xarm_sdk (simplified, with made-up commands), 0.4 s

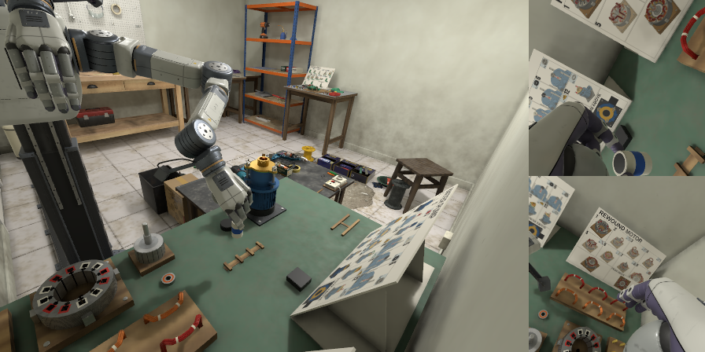R 440 115 429, 0 1 -100, 100 0 0, 96, tips 15 -12 123, 21 106 124, 4 106 125, -13 107 122, -28 104 102. L 616 372 149, 1 34 -94, -100 3 0, 14, tips 15 -26 124, 15 -63 126, 7 -45 63, -10 -42 56, -22 -42 51. Base. Camera 1022 130 537, -69 54 -48, 59 81 6
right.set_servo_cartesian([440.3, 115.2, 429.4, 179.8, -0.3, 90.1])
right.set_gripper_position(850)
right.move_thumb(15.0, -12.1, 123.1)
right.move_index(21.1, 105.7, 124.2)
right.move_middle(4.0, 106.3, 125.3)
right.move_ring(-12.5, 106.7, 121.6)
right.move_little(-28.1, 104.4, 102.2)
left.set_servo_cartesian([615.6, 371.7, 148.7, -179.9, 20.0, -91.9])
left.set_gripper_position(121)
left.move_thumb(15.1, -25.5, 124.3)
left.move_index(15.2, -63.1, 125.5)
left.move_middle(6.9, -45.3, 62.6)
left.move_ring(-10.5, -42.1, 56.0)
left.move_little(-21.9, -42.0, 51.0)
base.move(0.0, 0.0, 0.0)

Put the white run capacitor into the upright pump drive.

right.set_servo_cartesian([440.0, 115.2, 429.6, 179.8, -0.3, 90.1])
right.move_ring(-12.6, 106.7, 121.6)
left.set_servo_cartesian([530.9, 431.1, 163.4, -180.3, 19.9, -92.0])
left.set_gripper_position(0)
left.move_thumb(16.1, -38.1, 121.4)
left.move_index(16.7, -51.1, 122.5)
left.move_middle(6.9, -44.9, 62.6)
left.move_ring(-10.2, -41.9, 56.1)
left.move_little(-21.5, -42.0, 50.9)
base.move(0.1, 0.0, 0.0)
